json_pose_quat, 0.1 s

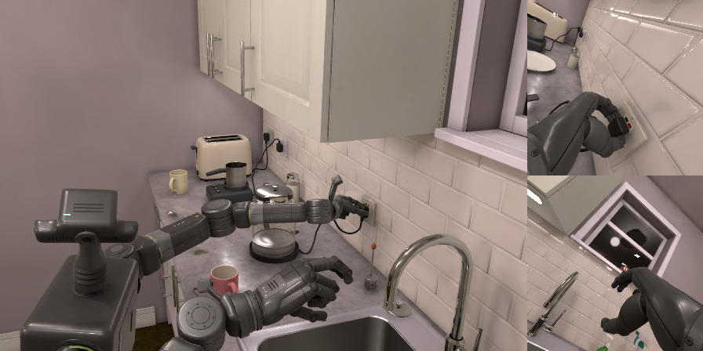R 499 -223 357, 82 26 -51, 48 16 86, 60, tips 15 9 124, 24 84 126, 6 84 125, -10 40 66, -22 39 60. L 751 504 186, 92 16 -36, 18 -98 1, 30, tips 14 -22 124, 23 -67 124, 5 -67 124, -10 -43 56, -22 -42 51. Base. Camera 345 -878 800, 6 94 -33, 100 -6 0
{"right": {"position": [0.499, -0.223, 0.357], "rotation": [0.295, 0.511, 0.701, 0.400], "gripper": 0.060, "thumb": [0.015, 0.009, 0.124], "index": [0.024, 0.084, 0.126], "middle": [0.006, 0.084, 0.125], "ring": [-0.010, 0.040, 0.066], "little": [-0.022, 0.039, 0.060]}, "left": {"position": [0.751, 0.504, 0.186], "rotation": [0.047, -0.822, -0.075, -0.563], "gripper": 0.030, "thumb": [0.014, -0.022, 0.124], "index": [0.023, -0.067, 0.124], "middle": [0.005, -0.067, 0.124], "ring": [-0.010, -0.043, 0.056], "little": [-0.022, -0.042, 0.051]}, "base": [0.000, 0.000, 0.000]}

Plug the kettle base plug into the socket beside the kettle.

{"right": {"position": [0.502, -0.223, 0.356], "index": [0.024, 0.085, 0.126], "little": [-0.021, 0.039, 0.060]}, "left": {"position": [0.751, 0.502, 0.186], "rotation": [0.047, -0.821, -0.069, -0.565], "gripper": 0.015, "thumb": [0.019, -0.059, 0.110], "index": [0.022, -0.051, 0.120], "middle": [0.005, -0.050, 0.117], "ring": [-0.010, -0.044, 0.056], "little": [-0.022, -0.042, 0.050]}, "base": [0.000, 0.000, -0.001]}
